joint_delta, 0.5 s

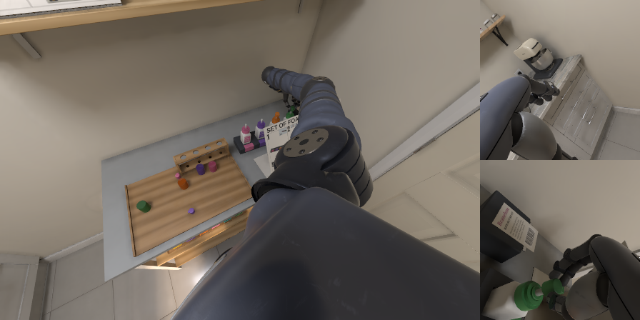R joints 46 72 -59 44 43 -95 96, 287 -798 178, -34 0 -94, -58 -79 21, 13, tips 14 30 124, 23 59 125, 6 59 125, -10 43 56, -22 42 51. L joints 47 110 -47 141 43 -56 78, 429 420 391, 32 11 -94, -88 -32 -34, 96, tips 15 12 123, 21 -106 124, 4 -106 125, -13 -107 122, -28 -104 102. Torso joints 858. Base. Head -54 55. Camera 92 -58 708, 34 -46 -82, -81 -59 0

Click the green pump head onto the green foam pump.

R500496500495499502500487t502514496i499492497m500492497r500500500l501499501 L500498502500500498500500 B500500500 E500500
